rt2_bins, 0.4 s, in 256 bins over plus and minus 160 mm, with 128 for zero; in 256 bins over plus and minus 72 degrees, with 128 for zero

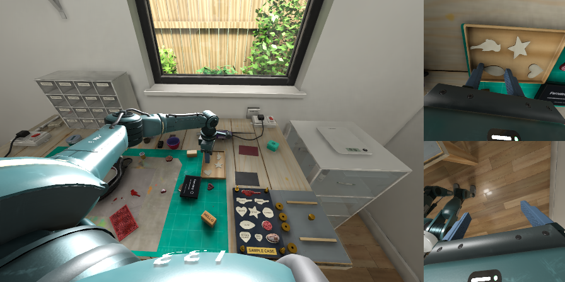R 267 -460 213, -2 0 -100, 31 -95 -1, 110. L 555 291 16, -1 1 -100, -97 -26 1, 46. Base. Head 28 40. Camera 104 39 548, 68 36 -64, 46 -89 0

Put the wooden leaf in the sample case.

0 128 128 128 128 128 128 0 125 125 160 128 128 126 159 128 128 128 128 128
